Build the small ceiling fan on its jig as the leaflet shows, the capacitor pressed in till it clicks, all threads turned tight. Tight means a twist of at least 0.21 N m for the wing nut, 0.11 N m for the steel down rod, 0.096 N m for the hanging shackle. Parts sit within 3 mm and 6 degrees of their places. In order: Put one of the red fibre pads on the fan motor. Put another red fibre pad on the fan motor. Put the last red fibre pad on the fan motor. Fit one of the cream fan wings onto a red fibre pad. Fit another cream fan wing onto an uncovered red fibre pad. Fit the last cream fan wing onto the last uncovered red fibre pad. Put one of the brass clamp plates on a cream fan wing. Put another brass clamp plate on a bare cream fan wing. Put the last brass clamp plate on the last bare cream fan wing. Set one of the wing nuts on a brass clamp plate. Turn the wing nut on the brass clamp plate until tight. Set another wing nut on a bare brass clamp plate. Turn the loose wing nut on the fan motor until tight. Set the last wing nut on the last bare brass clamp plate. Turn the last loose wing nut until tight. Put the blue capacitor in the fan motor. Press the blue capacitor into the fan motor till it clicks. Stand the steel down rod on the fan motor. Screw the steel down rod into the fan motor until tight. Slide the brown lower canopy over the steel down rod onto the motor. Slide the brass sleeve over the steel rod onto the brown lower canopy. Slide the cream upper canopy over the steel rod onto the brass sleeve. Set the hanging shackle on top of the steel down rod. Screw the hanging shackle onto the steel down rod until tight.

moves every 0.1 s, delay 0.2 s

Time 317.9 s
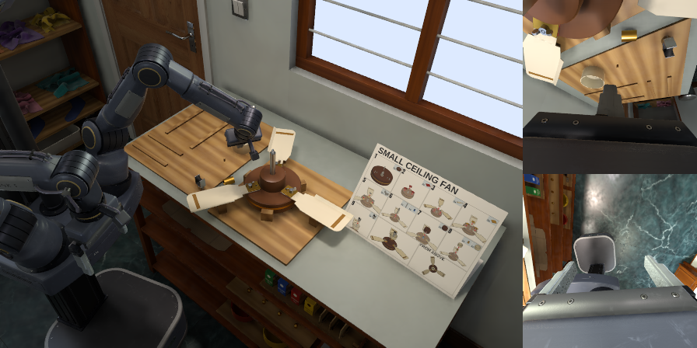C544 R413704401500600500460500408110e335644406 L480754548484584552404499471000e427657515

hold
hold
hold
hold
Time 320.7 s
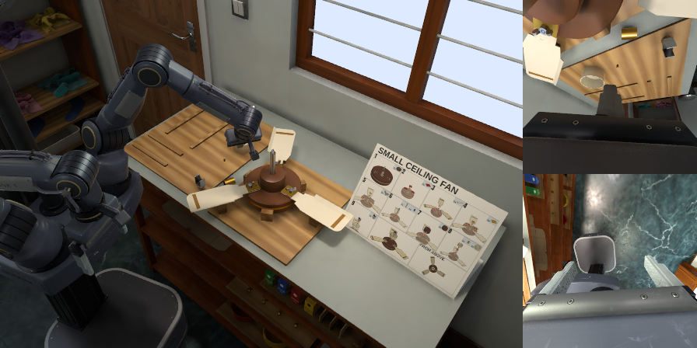C544 R413704401500600500460500408110e334644406 L480754548484584552404499471000e427657515

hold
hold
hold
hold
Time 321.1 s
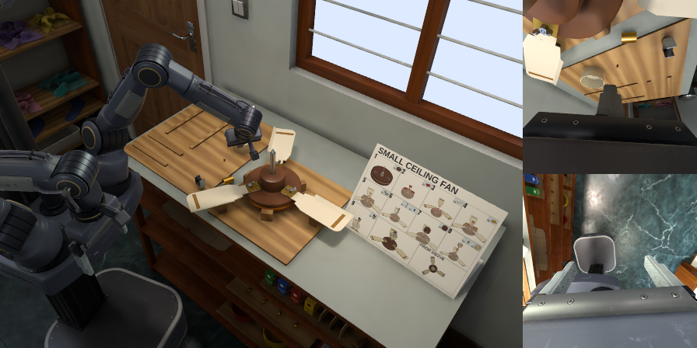C544 R413704401500600500460500408110e335644406 L480754548484584552404499471000e427657515

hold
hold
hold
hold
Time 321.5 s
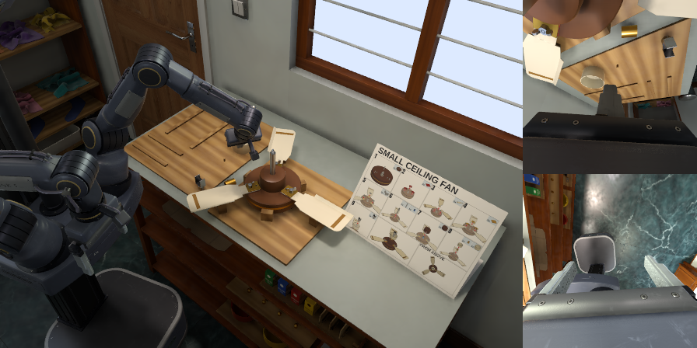C544 R413704401500600500460500408110e335644406 L480754548484584552404499471000e427657515

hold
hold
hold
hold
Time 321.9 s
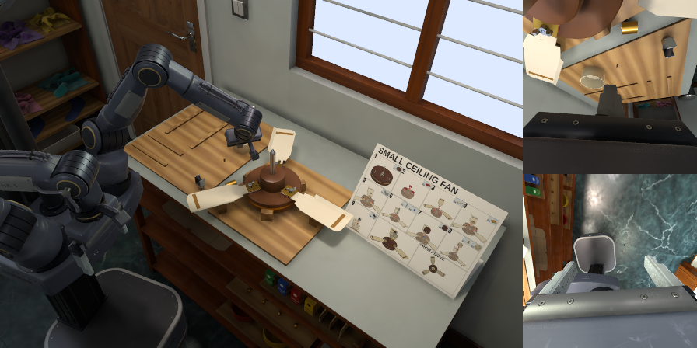C544 R413704401500600500460500408110e334644406 L480754548484584552404499471000e427657515

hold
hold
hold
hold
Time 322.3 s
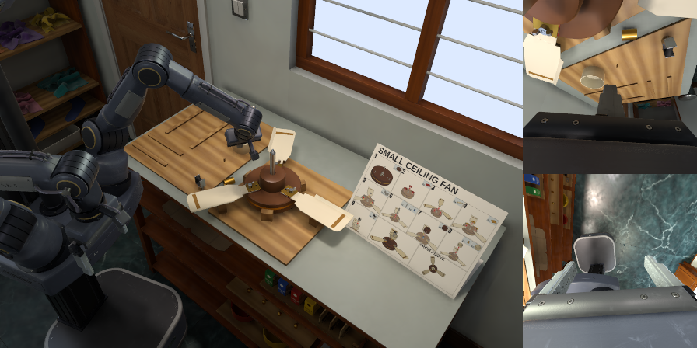C544 R413704401500600500460500408110e334644406 L480754548484584552404499471000e427657515

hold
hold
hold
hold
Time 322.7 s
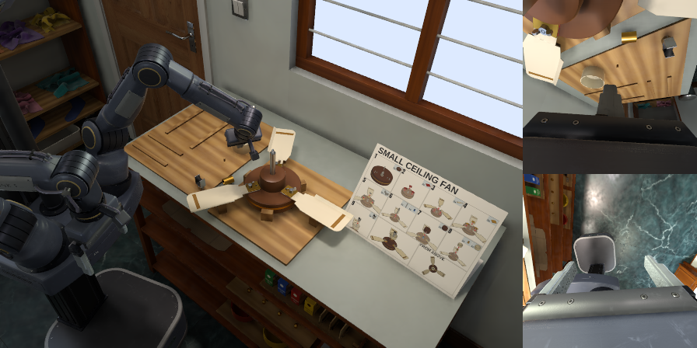C544 R413704401500600500460500408110e335644406 L480754548484584552404499471000e427657515

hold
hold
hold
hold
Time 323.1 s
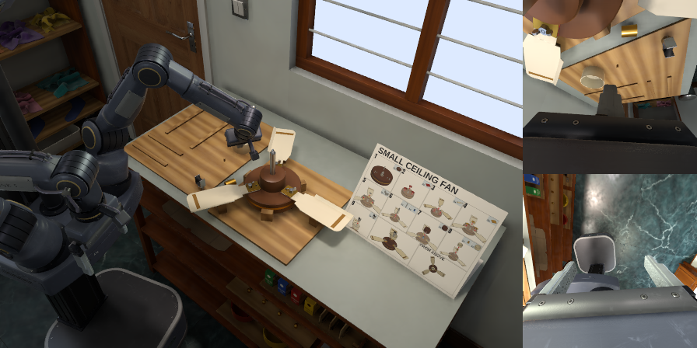C544 R413704401500600500460500408110e335644406 L480754548484584552404499471000e427657515

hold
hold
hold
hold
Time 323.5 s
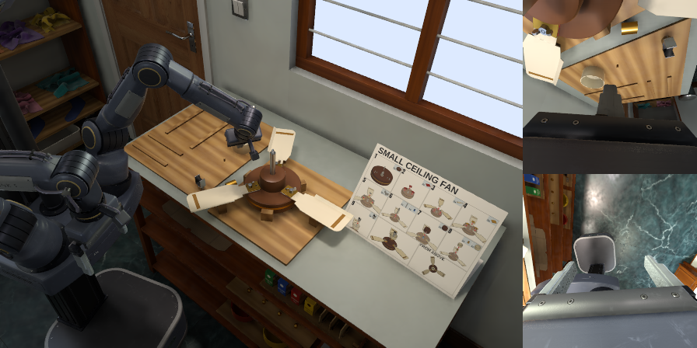C544 R413704401500600500460500408110e334644406 L480754548484584552404499471000e427657515

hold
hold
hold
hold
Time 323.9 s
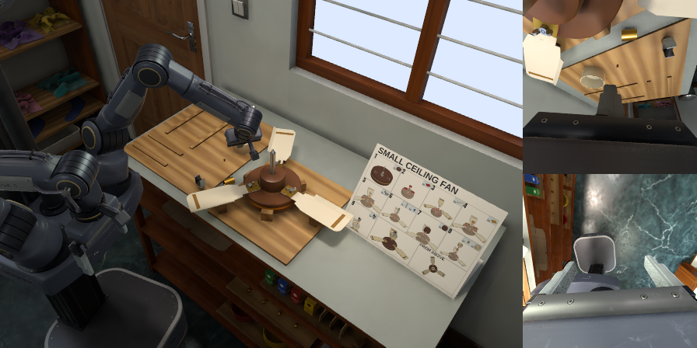C544 R413704401500600500460500408110e335644406 L480754548484584552404499471000e427657515

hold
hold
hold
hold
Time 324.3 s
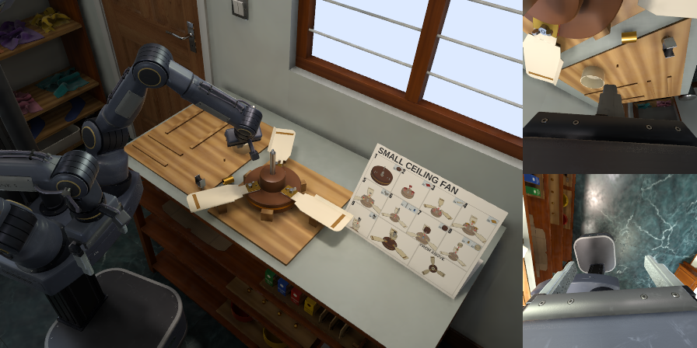C544 R413704401500600500460500408110e335644406 L480754548484584552404499471000e427657515

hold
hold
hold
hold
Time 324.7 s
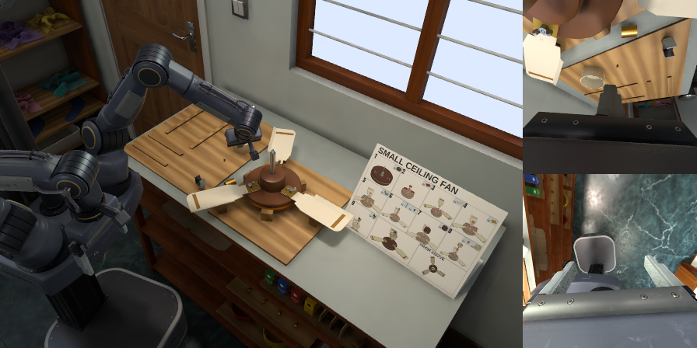C544 R413704401500600500460500408110e335644406 L480754548484584552404499471000e427657515

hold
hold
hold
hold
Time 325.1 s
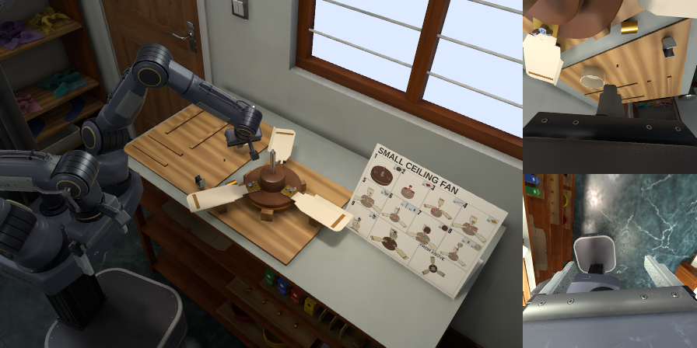C544 R413704401500600500460500408110e334644406 L480754548484584552404499471000e427657515

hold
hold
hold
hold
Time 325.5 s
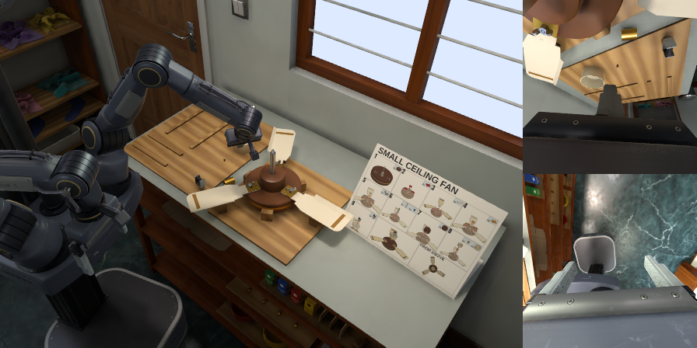C544 R413704401500600500460500408110e335644406 L480754548484584552404499471000e427657515

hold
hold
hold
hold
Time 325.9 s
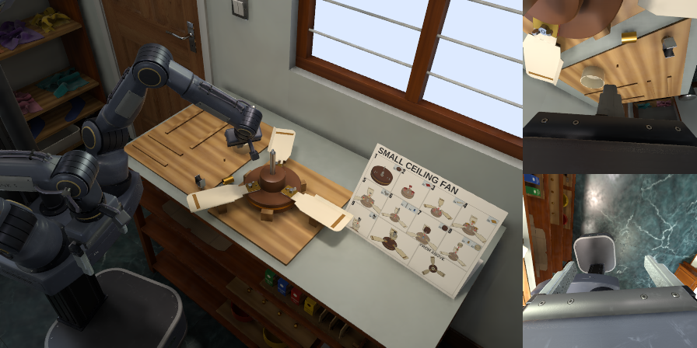C544 R413704401500600500460500408110e335644406 L480754548484584552404499471000e427657515

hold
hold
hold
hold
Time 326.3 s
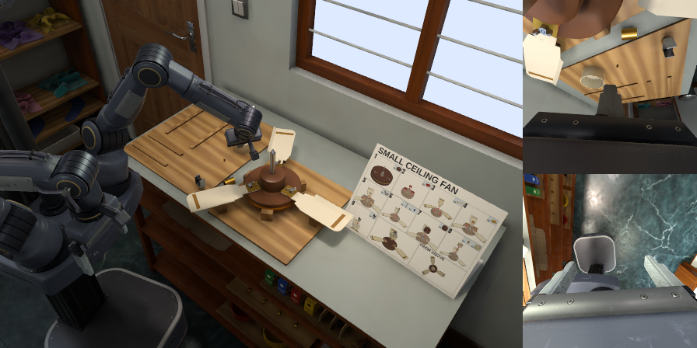C544 R413704401500600500460500408110e334644406 L480754548484584552404499471000e427657515

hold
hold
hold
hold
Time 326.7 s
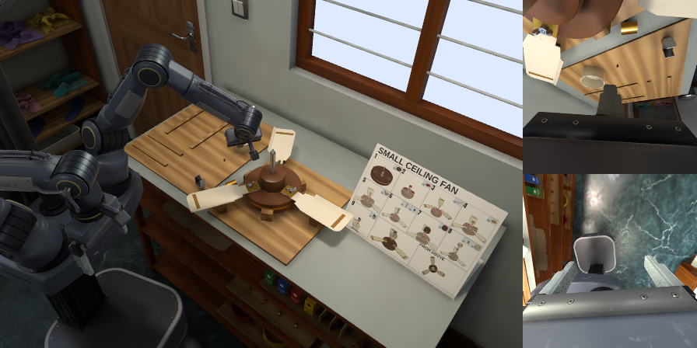C544 R413704401500600500460500408110e334644406 L480754548484584552404499471000e427657515

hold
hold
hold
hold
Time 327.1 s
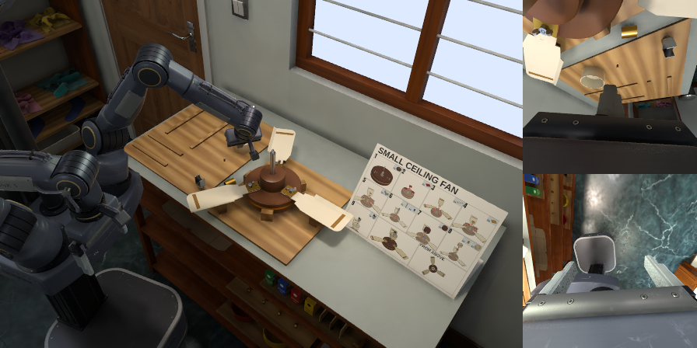C544 R413704401500600500460500408110e335644406 L480754548484584552404499471000e427657515

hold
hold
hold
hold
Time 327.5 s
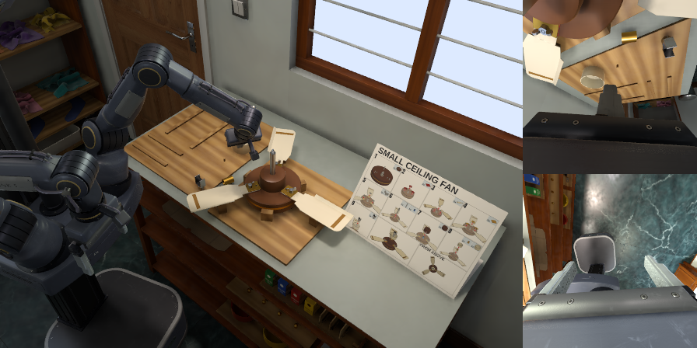C544 R413704401500600500460500408110e335644406 L480754548484584552404499471000e427657515

L499499501500500500540
L499499501500500500540
L499499500500500500540
L499499500500500500540
L499499500500500500536
hold
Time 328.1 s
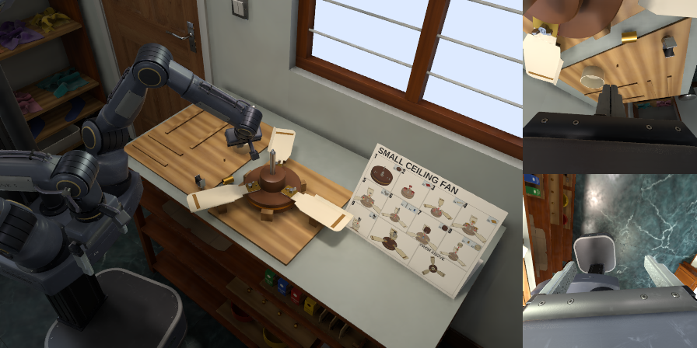C544 R413704401500600500460500408110e334644406 L480754548483584552404499471022e427657515

hold
hold
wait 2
L496502501499497499500
L493505502498492498500
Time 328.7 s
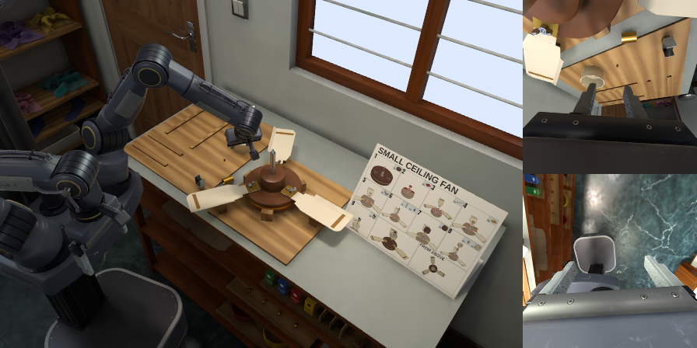C544 R413704401500600500460500408110e335644406 L480754548483584552404499470043e427657515

L490509502496486497500
L488511502495482496500
L487513503494476494500
L487514502494472492500
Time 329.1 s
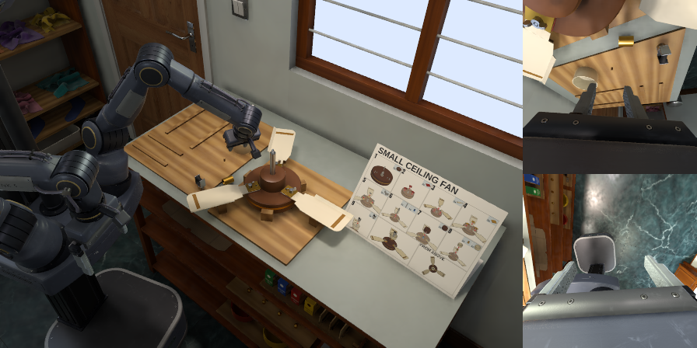C544 R413704401500600500460500408110e334644406 L476758548477587543413501451043e428657517

L488514502494470491500
L489514501495469491500
L491514501496469490500
L492514500498470490500
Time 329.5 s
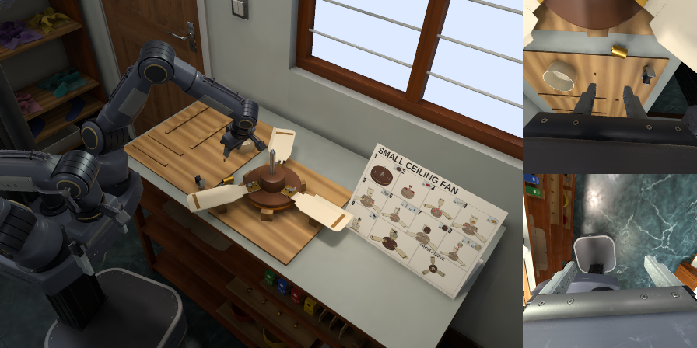C544 R413704401500600500460500408110e334644406 L472764549474593527439505421043e429658522

L494513500499470489500
L495514500500470489500e500501498
L495515501501469489500e502502495
L496515501502471490500
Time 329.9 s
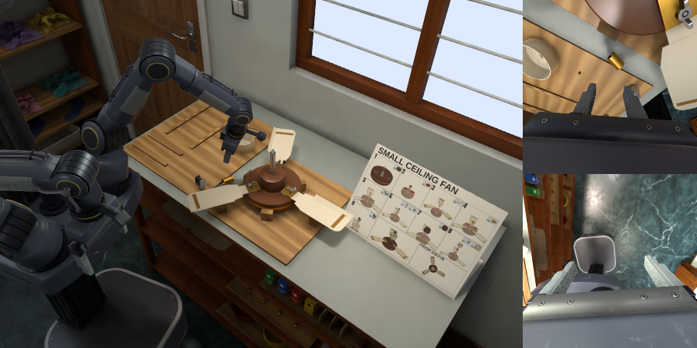C544 R413704401500600500460500408110e335644406 L469771549480597513486511402043e429657523

L497515501503471490500
L497517502504471491500
L498517502505473492500
L498517502505477493500
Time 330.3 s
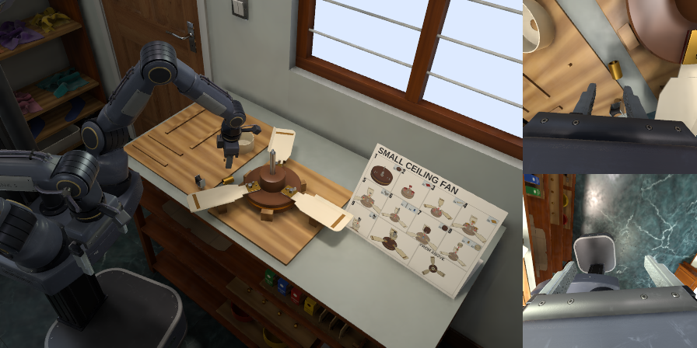C544 R413704401500600500460500408110e335644406 L468777550488599511524514404043e431659520

L498519501504483495500
L499519500502490497500
L499516500501496499500
L499511500
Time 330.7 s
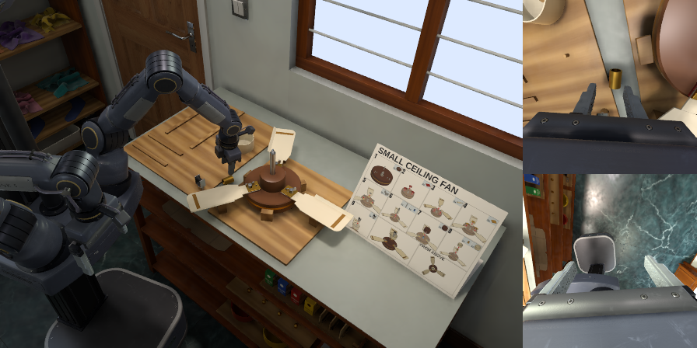C544 R413704401500600500460500408110e335644406 L468786550492599514550517415043e435664515

L499506500500500500500
hold
hold
hold
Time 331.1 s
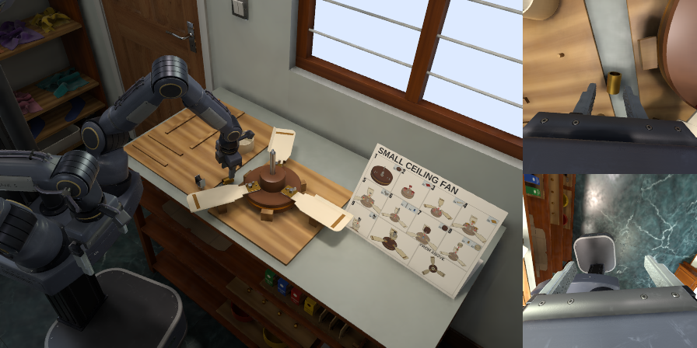C544 R413704401500600500460500408110e335644406 L468788550491599515550517415043e437666515

L499506499
L499513497
L499520498
L499522500
L498519501
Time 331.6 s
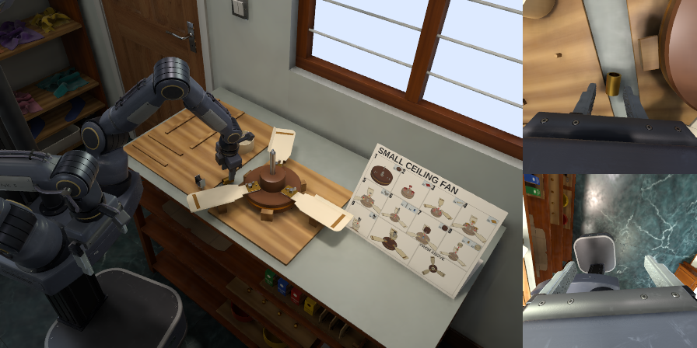C544 R413704401500600500460500408110e335644406 L468792549491599514550517415043e440669515

L498512501
hold
L499501501
hold
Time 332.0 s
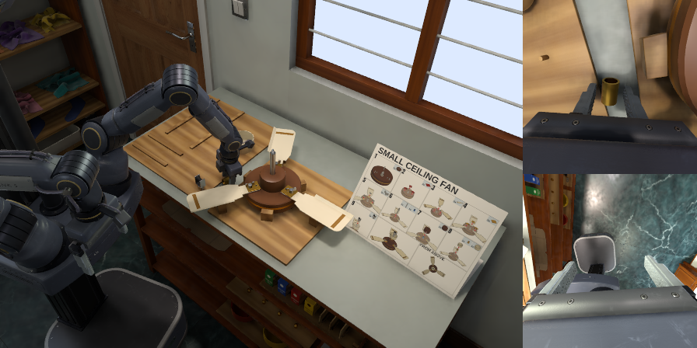C544 R413704401500600500460500408110e334644406 L468799550491599515550517415043e444673516

L499500500500500500460
L499499500500500500460
L499499500500500500460
hold
L499500500500500500465
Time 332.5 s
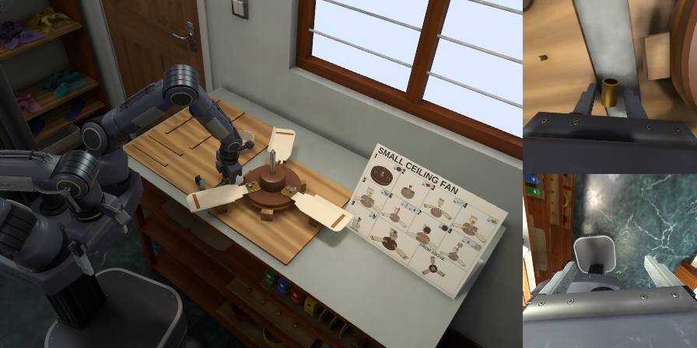C544 R413704401500600500460500408110e335644406 L468799550491599515550517415035e444673516

hold
hold
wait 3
L499492500
L499483500
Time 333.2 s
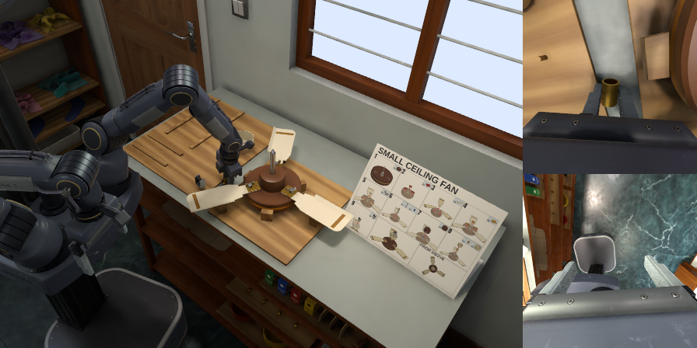C544 R413704401500600500460500408110e335644406 L468799550491599515550517415025e444673516

L498471502
L496464503500503500500
L494466506499514499500
L492476508498526499500e478477517
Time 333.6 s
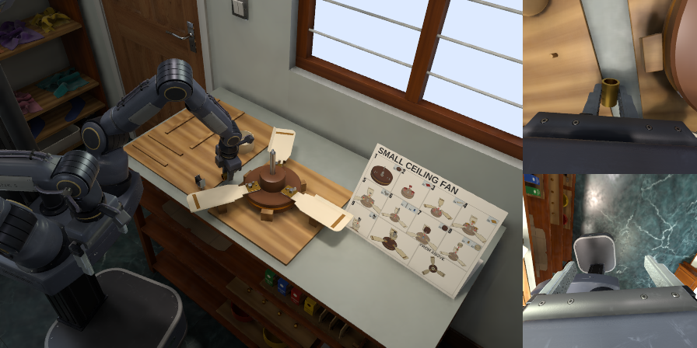C544 R413704401500600500460500408110e334644406 L467789550492599514549517414025e437665516

L491485510497532499500e481481524
L490490510497534500500
L490495510497534500500
L490497510497533500500
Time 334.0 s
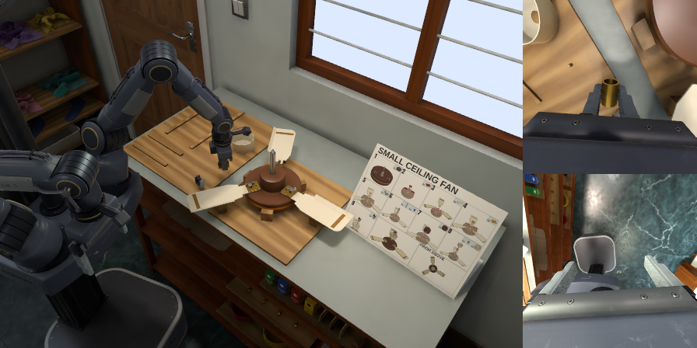C544 R413704401500600500460500408110e335644406 L463781554500599512503512401025e429657526

L489499510496533500500
L489501509496534501500
L490503509497534501500
L489505508498534502500
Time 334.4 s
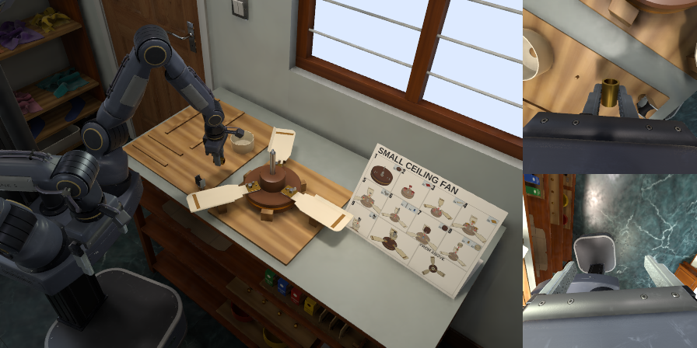C544 R413704401500600500460500408110e335644406 L459781558503600506456507411025e423654539

L490507508498533502500
L491510507497533502500
L492512506498530502500
L494514504499526502500
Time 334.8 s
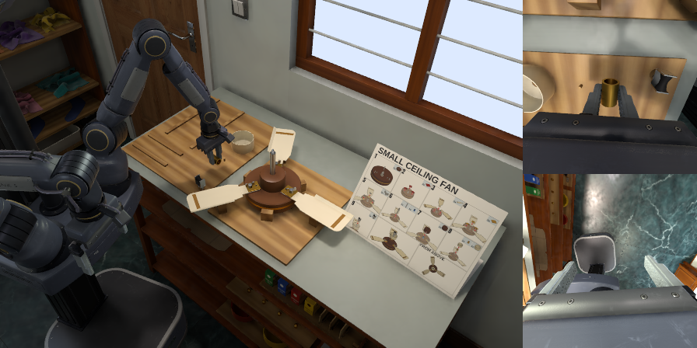C544 R413704401500600500460500408110e335644406 L456785561503600502423503437025e422655550

L496516502499520502500
L497518501499512501500
L498516501500506500500
L498512501
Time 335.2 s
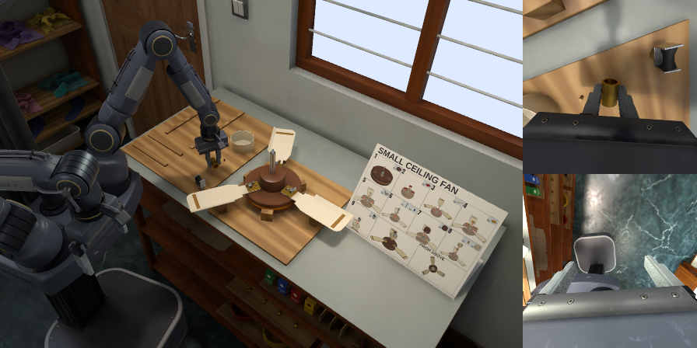C544 R413704401500600500460500408110e335644406 L454792562500600500408500462025e426660555

L499505500
L499501499
hold
hold
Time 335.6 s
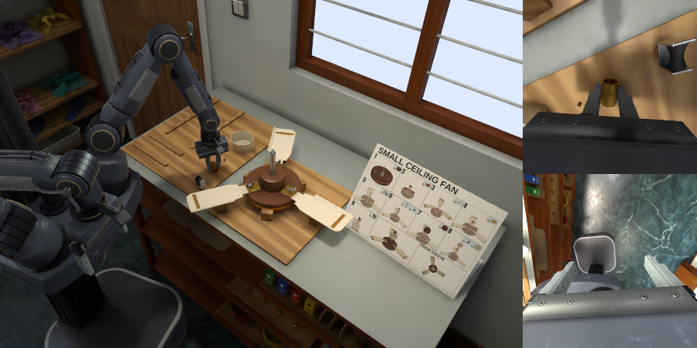C544 R413704401500600500460500408110e335644406 L454795563500600500407501464025e428663555

hold
L499501500
L499504500
L499506500
L499505501500500501500
L499503501
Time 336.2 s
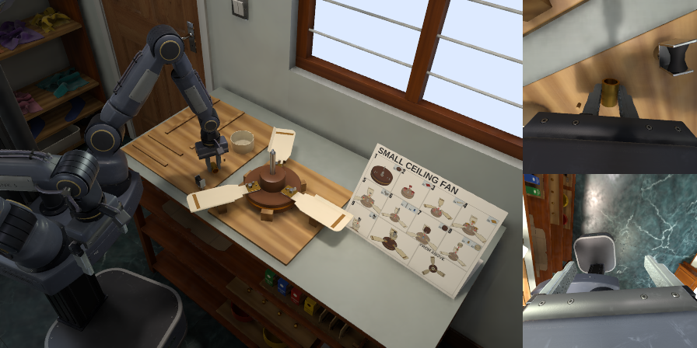C544 R413704401500600500460500408110e335644406 L454797562500600500407501464025e430664556

L499499500500500500500
hold
hold
hold
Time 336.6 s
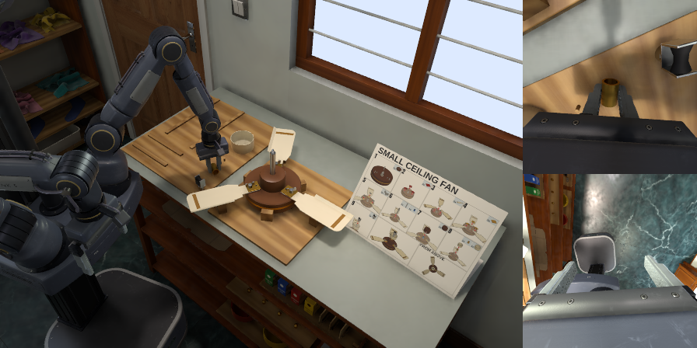C544 R413704401500600500460500408110e335644406 L454797562500600500407500464025e430664556

hold
hold
L499499500500500500518
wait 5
L499499500499500499500
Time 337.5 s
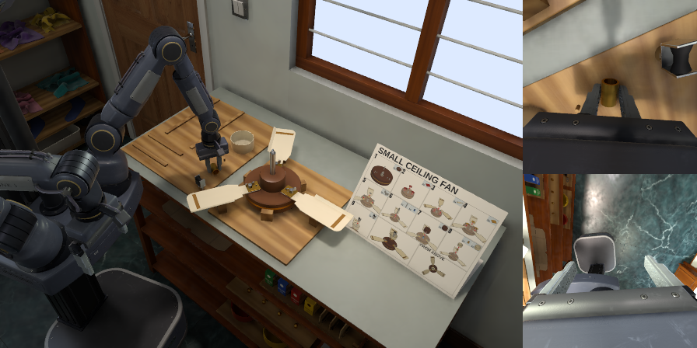C544 R413704401500600500460500408110e335644406 L454797563500600500407500464043e430664556

L499499500494500498500
L499499500489500496500
L499499500485500494500
L499498499482500493500
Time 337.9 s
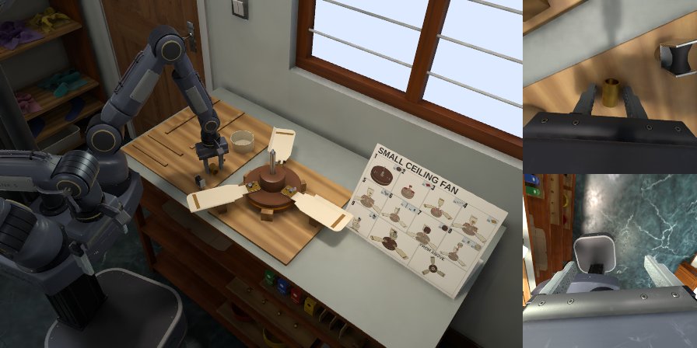C544 R413704401500600500460500408110e335644406 L454797562501600495407499464043e427665563

L499498499479500492500
L499499500476500490500e468522549
L499499500475500490500
L500499500475500490500
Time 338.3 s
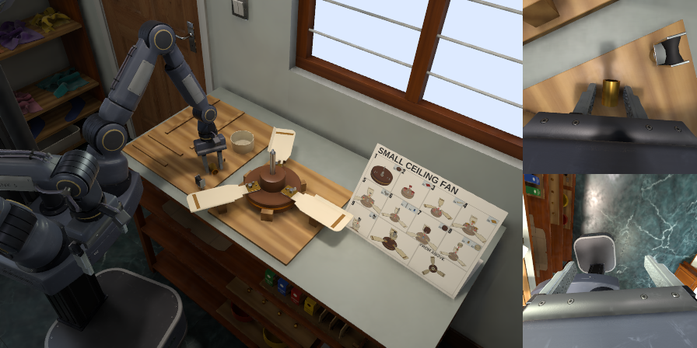C544 R413704401500600500460500408110e335644406 L454797562513592464407499464043e414671582

L500499500477499490500
L499500500480499491500
L498500499485500494500
hold
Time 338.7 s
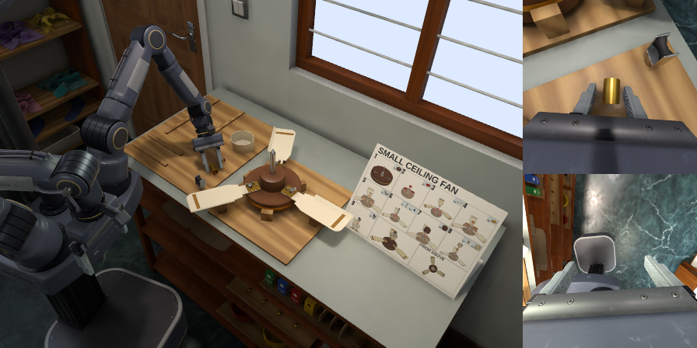C544 R413704401500600500460500408110e335644405 L455797562525573437407500463043e404684597

hold
L500499499500500500500
hold
hold
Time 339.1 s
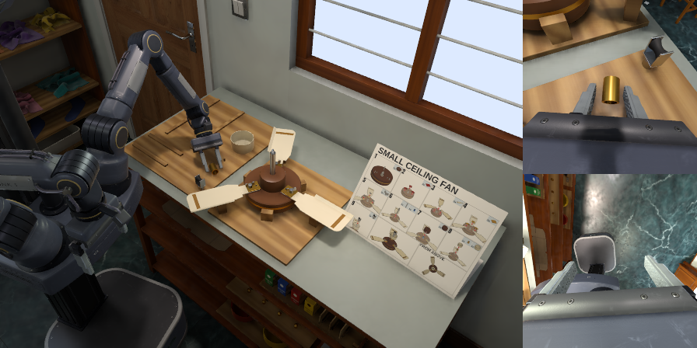C544 R413704401500600500460500408110e335644406 L454797562527568432407500464043e402687600

L498499500500500500460
L498499500500500500460
L499499500500500500460
hold
hold
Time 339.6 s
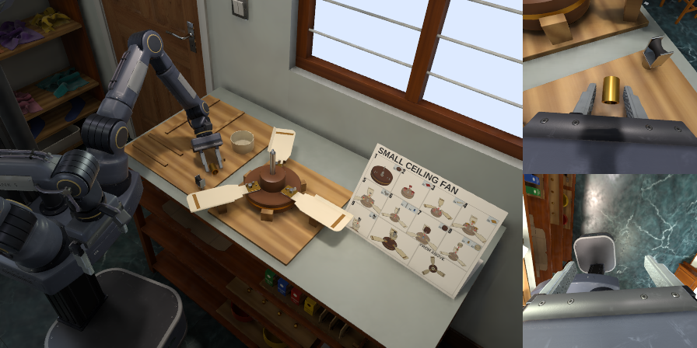C544 R413704401500600500460500408110e335644406 L454797562526568432407500464043e402687600

L499500500500500500469
hold
hold
hold
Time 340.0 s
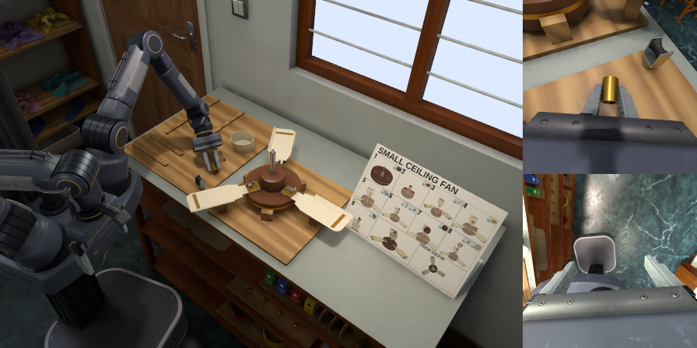C544 R413704401500600500460500408110e335644406 L454797562526568431407500464025e402688600

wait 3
L500492499
L503484499501500500500
L512475499504501501500
L521469499508502502500
L530468499513504504500
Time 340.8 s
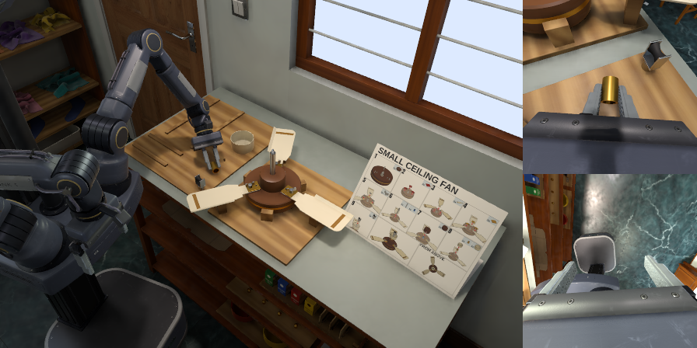C544 R413704401500600500460500408110e335644406 L456793562526569432407500464025e403682597

L534471499517505506500
L537472498521506507500
L536471497524506507500
L534469495526506507500
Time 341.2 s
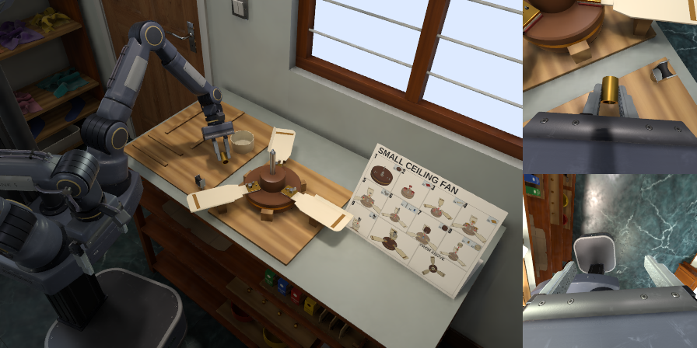C544 R413704401500600500460500408110e335644406 L468781562517582446405500469025e412669582

L533468493528507507500
L530469490528507506500
L529469487528507505500
L526468485528507504500
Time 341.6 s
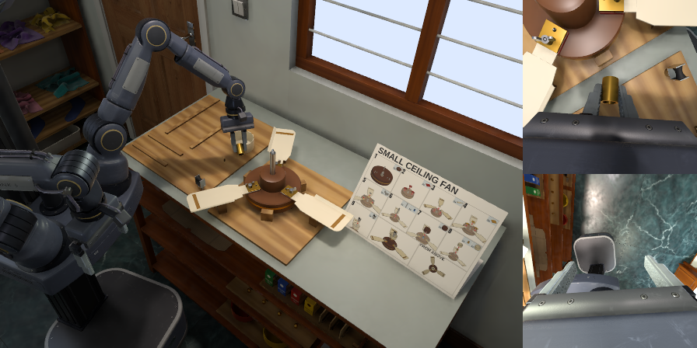C544 R413704401500600500460500408110e335644406 L485767559503599485402500480025e420661565

L525467483529507504500
L524466479529507503500
L523465476528507502500
L520465473527507501500
